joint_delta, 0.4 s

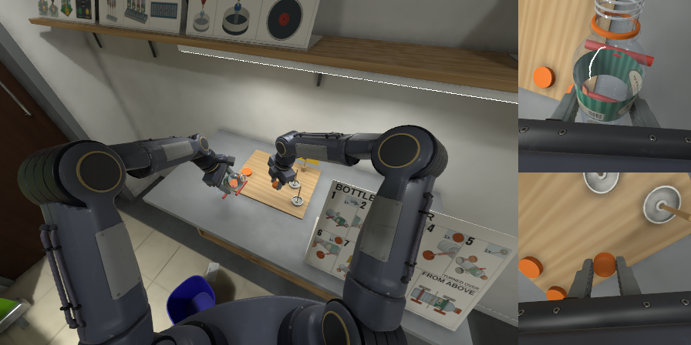R joints 4 40 19 88 -35 54 98, 549 -143 89, 13 10 -99, -91 -38 -16, 29. L joints -16 42 -5 83 7 49 71, 551 40 111, 9 -39 -92, -88 40 -25, 57. Torso joints 511. Base. Camera 54 -10 676, 69 -9 -72, -12 -99 0

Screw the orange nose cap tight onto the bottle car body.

R522347566630562363486471 L500500500499500500500490 B500500500
